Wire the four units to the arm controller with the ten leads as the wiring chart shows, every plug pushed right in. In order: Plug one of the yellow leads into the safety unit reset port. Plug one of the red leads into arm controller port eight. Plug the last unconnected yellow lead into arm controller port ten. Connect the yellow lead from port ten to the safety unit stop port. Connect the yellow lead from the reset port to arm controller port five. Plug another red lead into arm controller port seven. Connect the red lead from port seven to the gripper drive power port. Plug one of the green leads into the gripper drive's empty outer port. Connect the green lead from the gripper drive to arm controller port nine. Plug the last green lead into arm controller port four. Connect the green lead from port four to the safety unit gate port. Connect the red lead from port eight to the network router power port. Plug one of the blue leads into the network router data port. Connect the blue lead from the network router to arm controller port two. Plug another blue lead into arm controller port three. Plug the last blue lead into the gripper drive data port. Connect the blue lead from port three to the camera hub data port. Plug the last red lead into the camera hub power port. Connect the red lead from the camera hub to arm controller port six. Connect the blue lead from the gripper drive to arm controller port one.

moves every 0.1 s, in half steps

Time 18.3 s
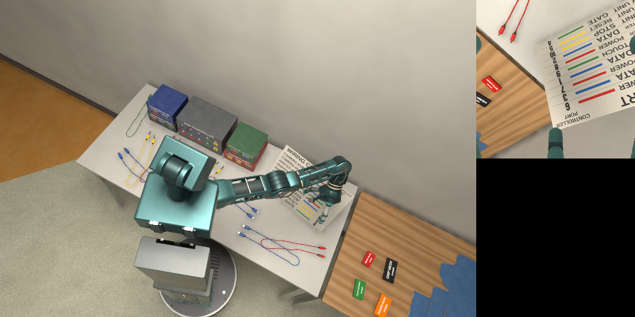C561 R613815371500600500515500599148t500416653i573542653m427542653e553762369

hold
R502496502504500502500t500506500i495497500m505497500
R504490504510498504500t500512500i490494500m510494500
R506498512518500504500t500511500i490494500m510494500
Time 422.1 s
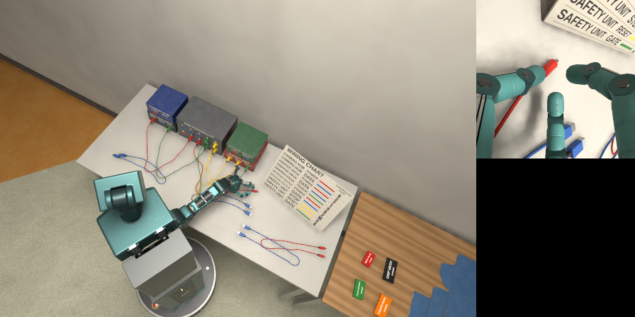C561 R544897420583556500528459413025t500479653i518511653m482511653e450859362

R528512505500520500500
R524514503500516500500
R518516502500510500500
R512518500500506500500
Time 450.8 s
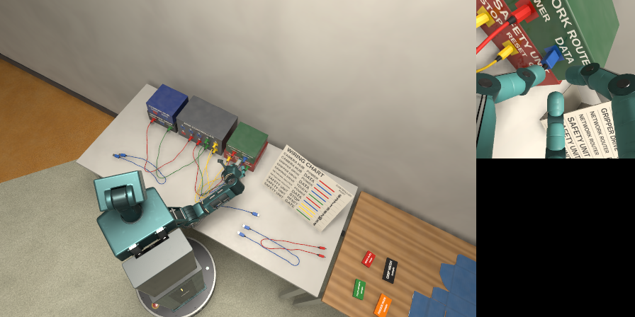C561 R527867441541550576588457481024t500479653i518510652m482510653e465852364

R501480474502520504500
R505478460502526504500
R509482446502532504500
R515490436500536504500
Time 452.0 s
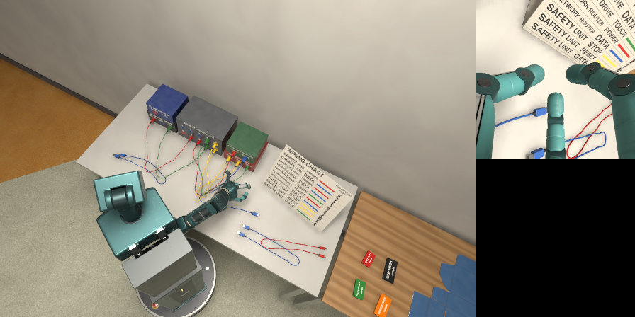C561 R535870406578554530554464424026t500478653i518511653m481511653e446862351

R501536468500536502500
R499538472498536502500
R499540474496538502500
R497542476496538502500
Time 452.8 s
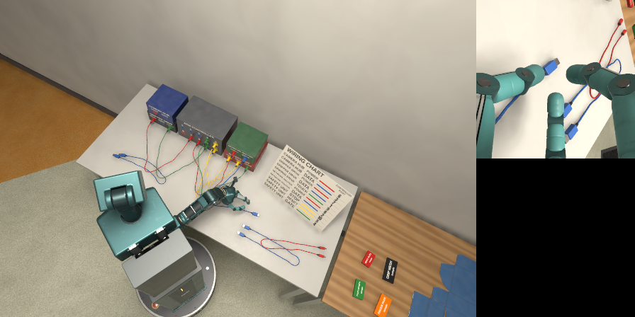C561 R535887394580558483507463407026t500478653i518511653m481511653e438864351

R504534500498534502500
R506528504496530500500
R506522504494522500500
R506514502496516498500
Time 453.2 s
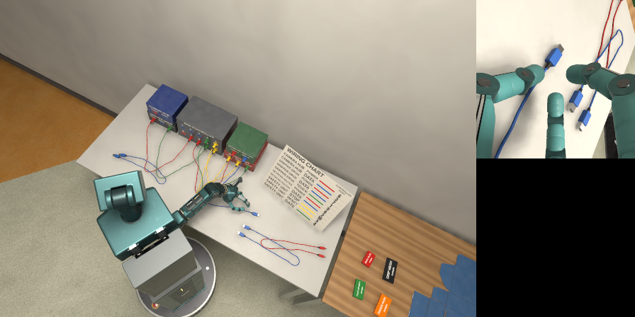C561 R536894394574557464487460409026t500478653i518511653m481511653e442862356

R504506500498510498500
R502502500
hold
hold
hold
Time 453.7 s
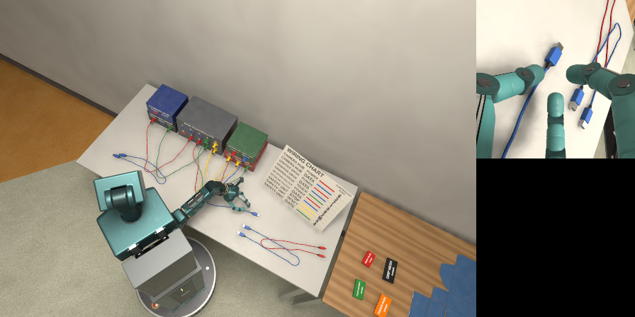C561 R537895394573556460483459410026t500478653i518511653m481511653e443862357

R516508490500492500500
R534516477500486500500
R543520469500482500500
R543520469500482500500
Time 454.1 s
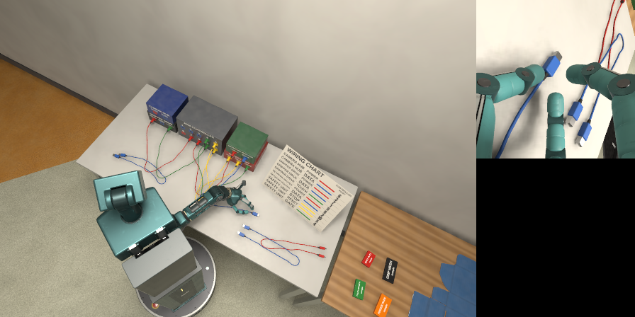C561 R543897391576556467491459409026t500478653i518511653m481511653e444862355

R534520477500486500500
R522520488
R512522494
R508522498500498500500
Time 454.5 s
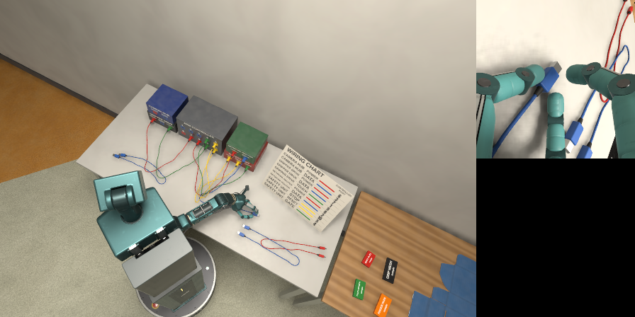C561 R549902387578556471496459409026t500478653i518511653m481511653e446862354

R504514498
R500506498t500499500
hold
hold
Rt500504500i495497500m504498500
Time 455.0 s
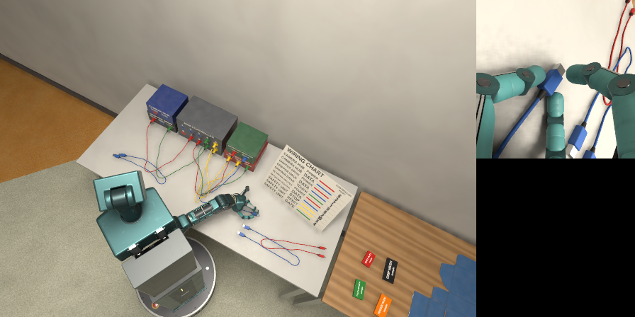C561 R549903387578556472497459409025t500479652i518511653m482510652e447862354

hold
hold
R500504500i499499499
R500506500t500503499i494497497m505497498
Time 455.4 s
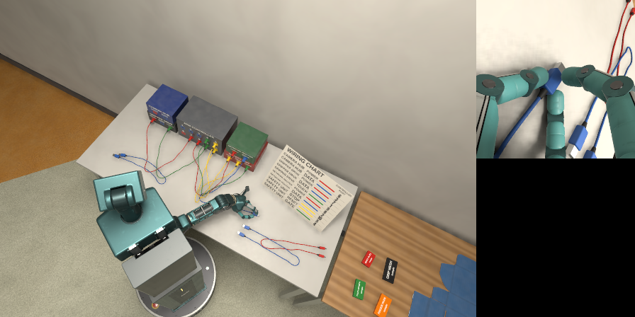C561 R549904387578556472497459409017t500483652i514508652m485509652e447862354

R500508500t500508496i489494494m511494494
Rt500511495i486492492m514492492
Rt500510495i490494494
Rt500510496m513492493
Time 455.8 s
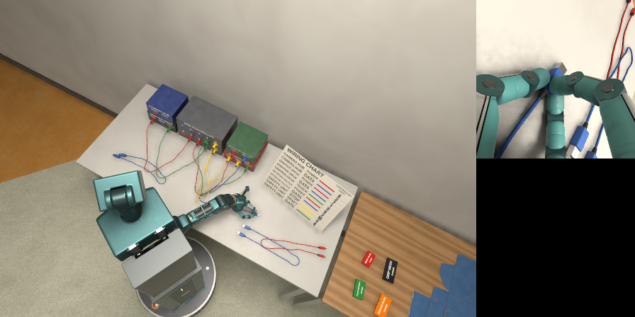C561 R549904387578556472497459409006t500484651i502501646m486508651e447862354

Ri498499499
R498500498498502502500
R496488500
R496476502
R496472502500502500500t500507497i502501502m509495496
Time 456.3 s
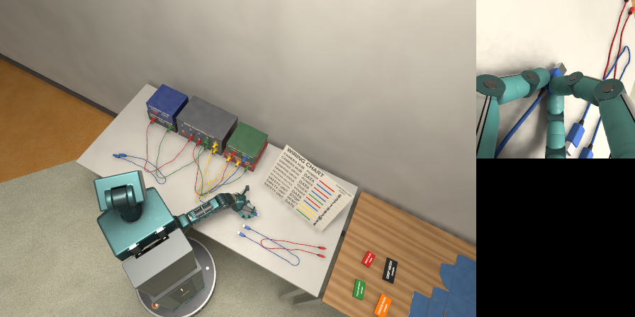C561 R549902387578556471497458409006t500484652i502501646m486508652e447862354

R494472502
R494474502500502500500
R496480502t500504498i504503502m506496497
Rm506496497
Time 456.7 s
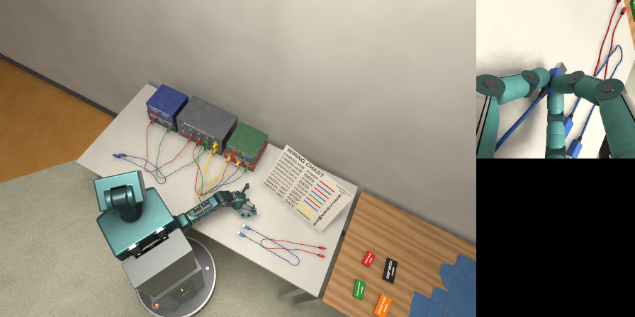C561 R548896388577556470496458409008t500484652i504502648m486508652e446862354

Rm506496497
Rm505497497
hold
R498490502502498500500
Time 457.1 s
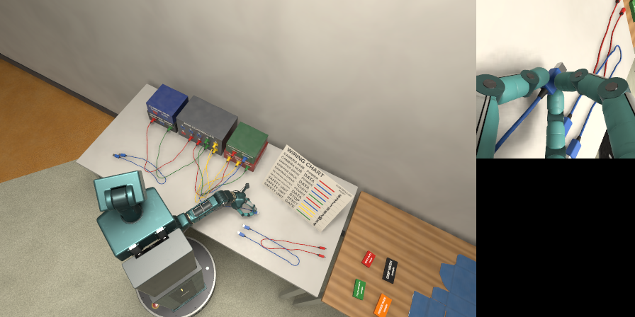C561 R548896388577556470495458409010t500484652i507504649m486508652e446862354

R492472504504494500500t500503499i501501501m505497498
R488448502506488500500
R488424502508484502500m504497498
R490408500510482504500t500504498m505497498
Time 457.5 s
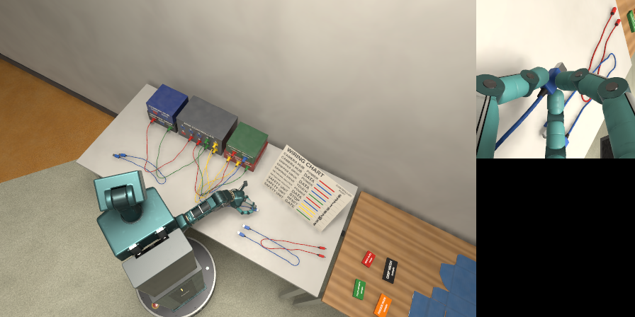C561 R546886389579558479503462407011t500483652i508504650m486508652e445862353

R498396500512478504500t500505498i499499499m506496497
R506392500512476504500i498499499m507496497
R512392498512478504500t500506497i497498498m508495496
R516390498512478504500t500507497i497498498m509494496
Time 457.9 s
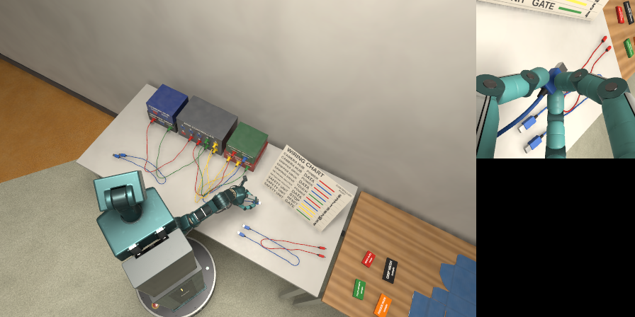C561 R546863389579561498520471406010t500484652i506504649m486508652e453860353

R516392498514476502500t500508496i496498498m510494495
R514390498516474500500
R510392500516474500500
R498394508516474498500t500507497
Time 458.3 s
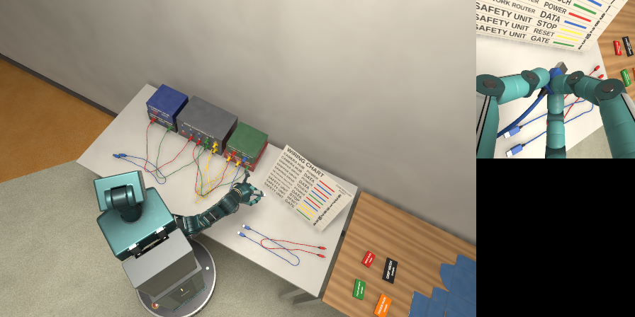C561 R548839390578560520538482409007t500484652i503502647m486508652e469852352

R480400520516474496500
R461418537516474496500
R443442555514474496500
R429468568508474496500
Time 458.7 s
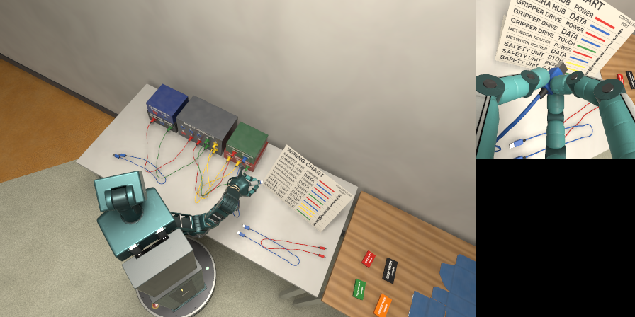C561 R541821398573554541554490417007t500484652i503502647m486508652e477847352

R424488572506478496500t500506497i502501501m508495496
R422502572504482498500t500503499i505503503m504497498
R420510570500482498500t500502499i506504503m503498498
R417516566498482496500
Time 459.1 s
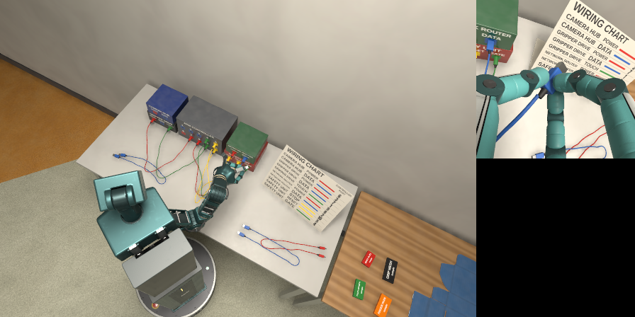C561 R523821414567551553566490426010t500483652i506504649m486508652e471849360

R415522562498484496500m503497498
R415524560496484496500
R413526560494484496500
R415528558494484496500
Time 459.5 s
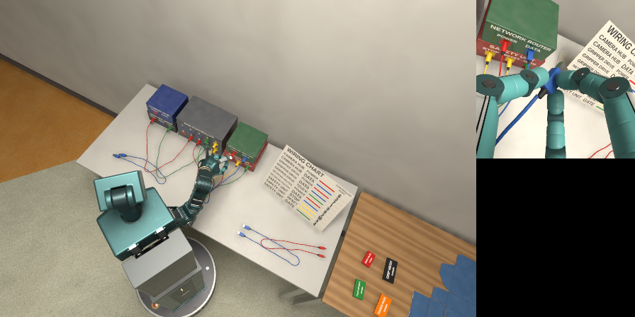C561 R505826427563551559574486434012t500483652i509505650m486508652e459854366

R415532556492482496500
R415534556492482496500
R415536556490482494500
R417538556490482494500
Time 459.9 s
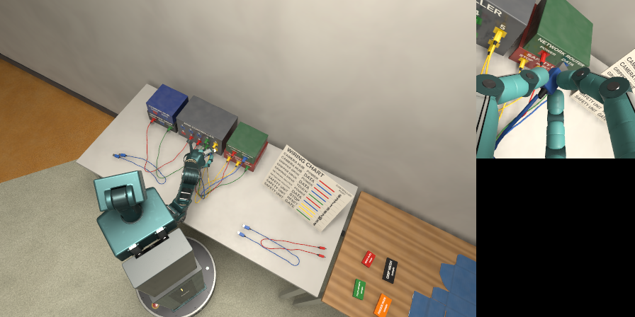C561 R486833440557553563581479445012t500483652i509505650m486508652e448857369

R419540558490482496500
R421542560490482496500
R423544560492480494500t500504499i499500500m504497499
R425548560494480494500
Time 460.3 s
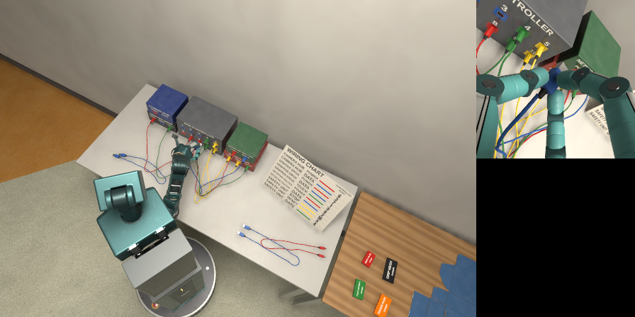C561 R468842453550555567586472459012t500483652i509505650m486508652e438859371

R427550560494482492500t500505498i498499499m505496497
R431554560494482492500i497498498m507495496
R435558559496482492500t500506497i497498498m508495495
R445564561496482492500t500507497i496498498m508494496
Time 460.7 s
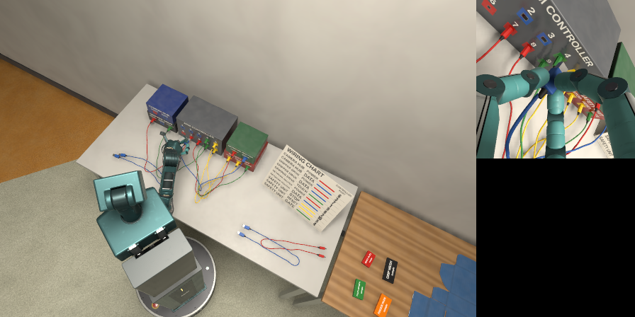C561 R455853464545556570589465470010t500484652i507504649m486508652e432859372

R459568561496480492500t500508496i497498498m509494495
R477564559496482494500m509494495
R495556550498488496500m509494495
R511548542498494498500t500507497m509494495
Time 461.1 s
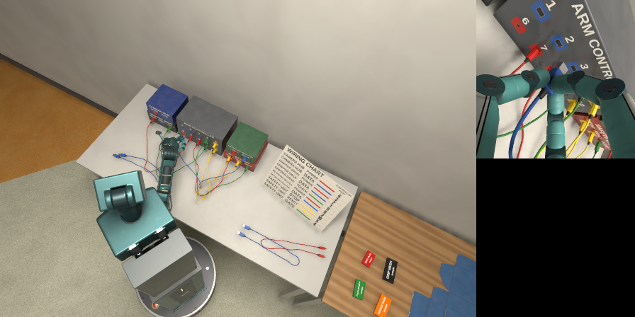C561 R447868479539555573590459483007t500484652i504502647m486508652e430858375

R519544536
R521536534
R519528532
R513518524
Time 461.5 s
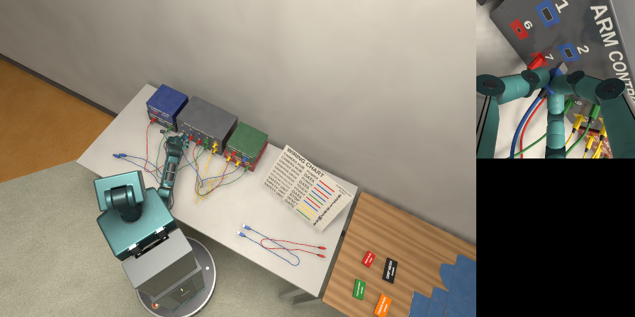C561 R451877486539556573590459484007t500484652i504502647m486508652e432856379

R506506510t500506497i501501501m507495496
Rt500505498i502501502m506495497
Rt500502499i505503503m503497498
Rm503497499
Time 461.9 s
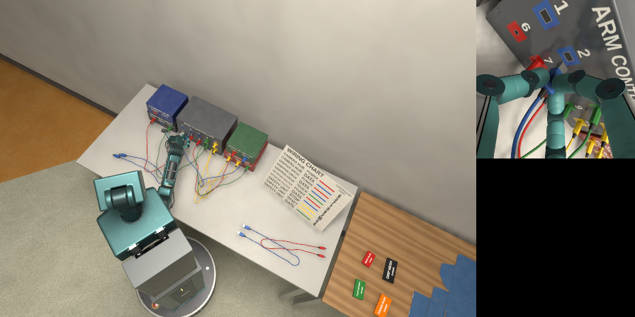C561 R451877487539556573590459484009t500484652i505503648m486508652e432856380

hold
R504502506498500502500t500506497i498499499m507495496
R508502518494502504500t500508496i495497497m510493494
R511500524494502504500t500508496m510493494
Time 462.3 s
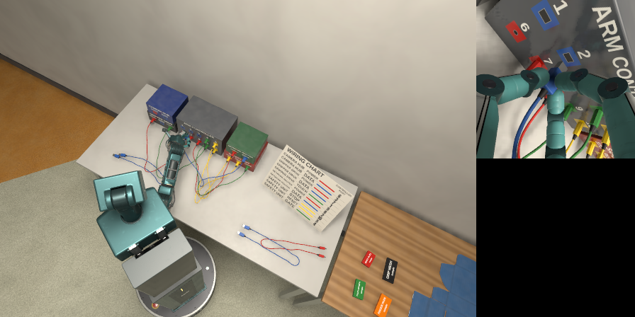C561 R452878489538558572590460484009t500484651i506504649m486508652e433854382

R508500520t500508497m510493495
R506500514498500502500m509494495
R506498510m509493495
R506498510
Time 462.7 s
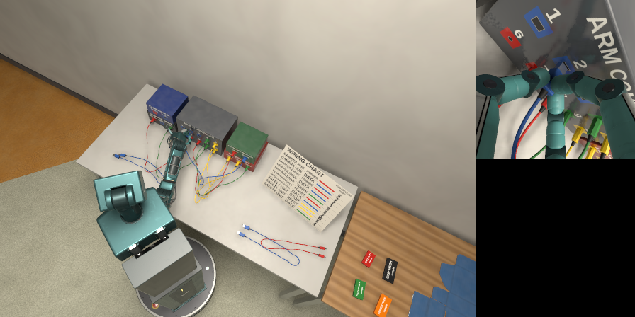C561 R454878492537560571591461485007t500484652i503502647m486508652e434852386

R508500516t500510496i497498499m512492494
R510500518t500512495i495497497m515491492
R508500516t500513493i493496496m517489490
R508500514t500515492i493496495m519488488
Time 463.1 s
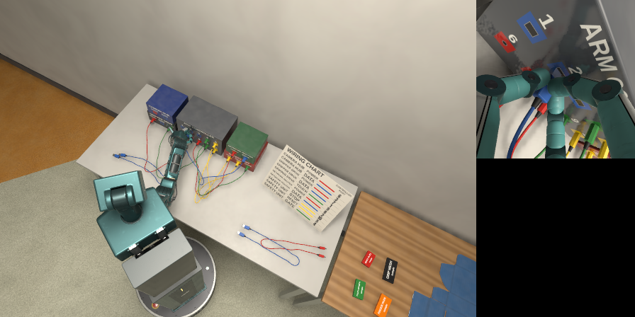C561 R455878495537560571591461485004t500485652i499500645m486508652e435850388

R508498514t500517491i493496495m521487486
R510500516t500517491i492496494m522486485
Rm522486485
Rm522486486
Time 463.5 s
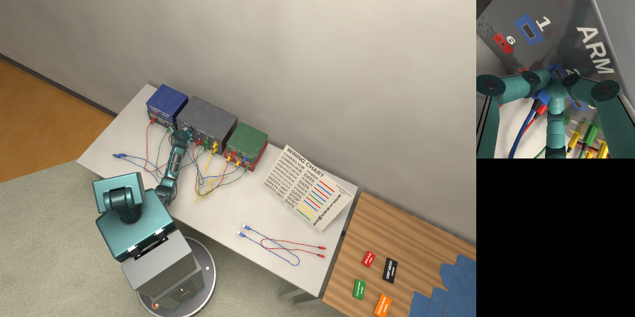C561 R455878495537560571591461485004t500485651i499499644m487508651e436849390

hold
hold
R504502508t500515492i495497497m519488488
R500500502t500514493i497498498m518489489
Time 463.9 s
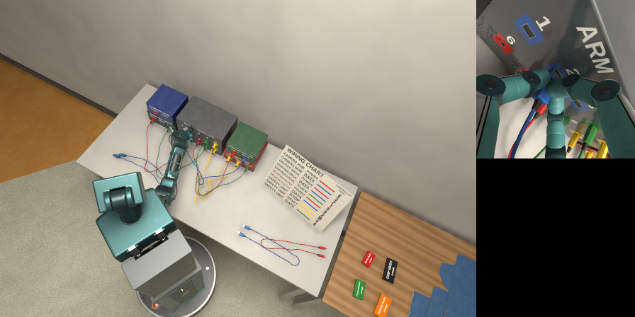C561 R455877495537560571591461485005t500485651i499499644m487508651e436850389

R496500496t500513494i498499499m516489491
R496498490t500512494m515490491
R496498490t500510495i501501500m512492493
Rt500507497i503502502m510493495
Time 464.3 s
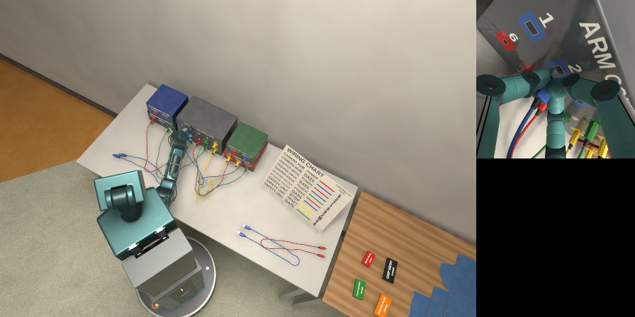C561 R454877494538560571591461485005t500485652i499500645m486508652e435851387

Ri504502502m509493495
Rt500505498i505503504m507495497
R500500502t500504498i505503503m505496497
R500500500500502498500m505496497
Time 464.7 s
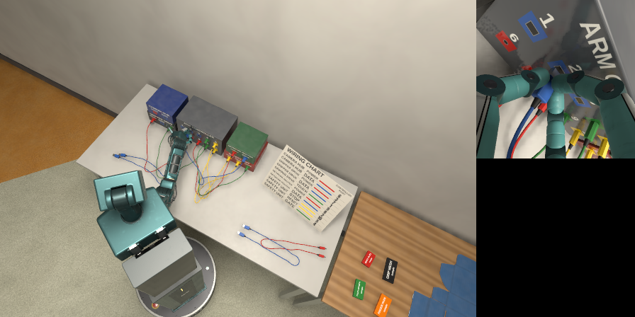C561 R454877494538560571591461485009t500484652i505503648m486508652e435851387

R500498500504506496500m506495497
R498500500508510492500m505496497
R498500502m505496497
R500502502m505496497
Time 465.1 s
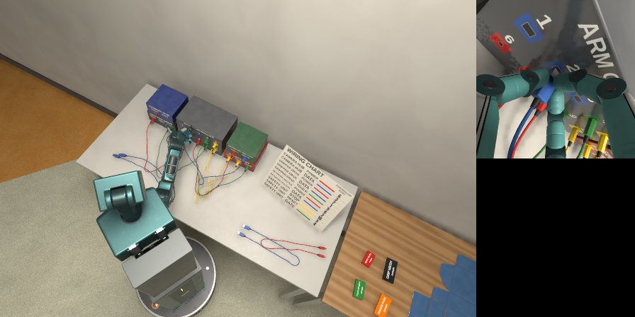C561 R454877494543556571588458479010t500484652i506504649m486508652e433852386

R504500504500502500500m506495497
R504500506m506495497
R502500508m506495497
R502500506m505495497
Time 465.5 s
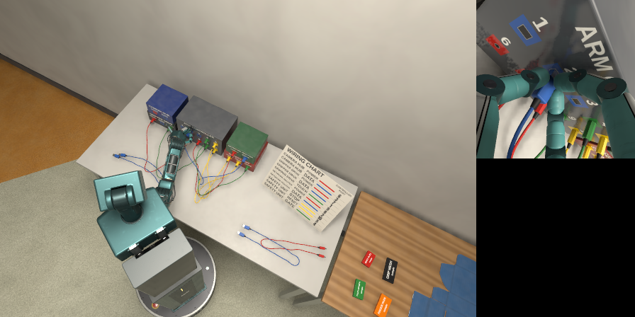C561 R455877495544556570588458478010t500484652i506504649m486508652e433851387

hold
R502500504t500506498i499499500m507495497
Rt500507497i498499499m509494496
Rt500508497i496498498m510493495
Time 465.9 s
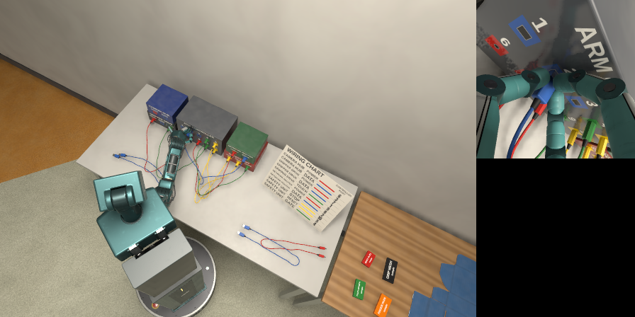C561 R455877495544556570588458478009t500484652i505503648m486508652e433851387

Rt500510495i493496495m514491492
R502498506t500516492i488493491m521487487
R506498510t500516491m521487486
R506500512502498500500t500517491i493496495m522486486
